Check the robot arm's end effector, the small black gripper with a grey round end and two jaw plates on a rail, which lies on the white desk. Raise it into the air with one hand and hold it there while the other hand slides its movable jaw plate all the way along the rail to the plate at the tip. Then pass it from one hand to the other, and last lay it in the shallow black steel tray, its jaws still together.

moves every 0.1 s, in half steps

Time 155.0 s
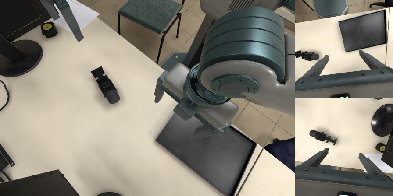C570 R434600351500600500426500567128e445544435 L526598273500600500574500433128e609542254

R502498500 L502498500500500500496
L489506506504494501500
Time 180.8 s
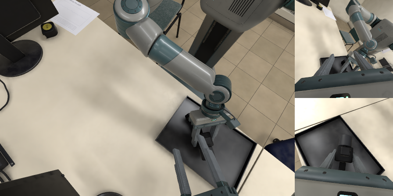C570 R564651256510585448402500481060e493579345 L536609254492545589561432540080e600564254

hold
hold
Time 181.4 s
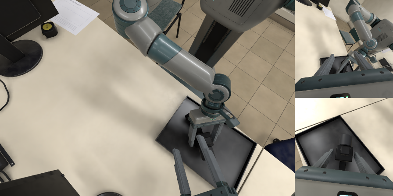C570 R564649258511585448402501481086e492578346 L536609254492545589561432540080e600564254

R490398543
R492388541 L501498506
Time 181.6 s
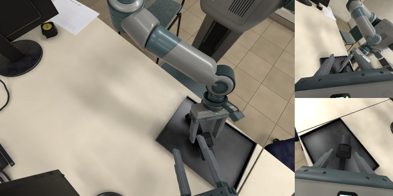C570 R563641261511584447402501481086e489573347 L536609254492545589561432540080e600564254

R494386531
R496394522e486440510
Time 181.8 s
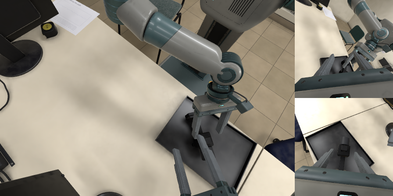C570 R563632264511584447402501481086e487566348 L536609254492545589561432540080e600564254

R497402514
R500424510
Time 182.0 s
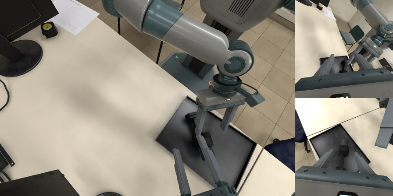C570 R563623265511584448402501481086e486561349 L536609254492545589561432540080e600564254

R501454506
hold
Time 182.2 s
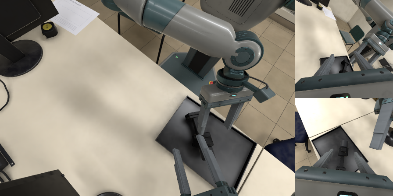C570 R563618266511585448402501481086e486558349 L536610254492545589561432540080e600564254

hold
hold
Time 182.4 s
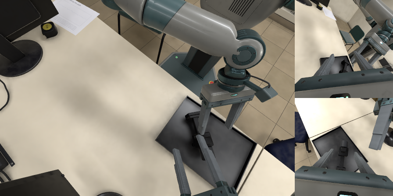C570 R563618265511585448402501481086e486558349 L536610254492545589561432540080e600564254

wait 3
R500500502
hold
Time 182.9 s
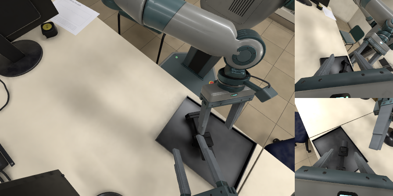C570 R563618265511585448402501481086e486558349 L536610254492545589561432540080e600564254

hold
hold
